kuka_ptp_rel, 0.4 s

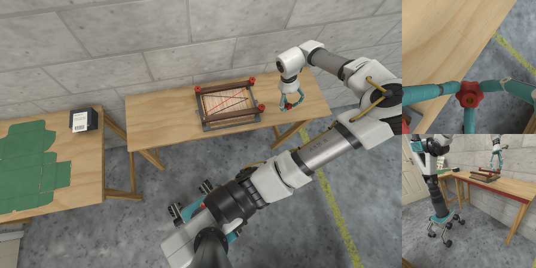R joints 15 134 -45 102 -69 71 2, 237 -656 974, -29 -25 -92, -93 28 21, 30, tips 0 -19 198, 18 12 198, -20 12 198. Torso joints 290. Base. Head -34 69. Camera 94 -42 1789, 30 -20 -93, -56 -83 0

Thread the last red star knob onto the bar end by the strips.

PTP_REL {A1 11.25, A2 1.24, A3 -9.57, A4 4.51, A5 -4.95, A6 -15.05, A7 3.97}
GRIP(47.0)
SET_index({index_x -0.2, index_y 0.0, index_z 0.9})
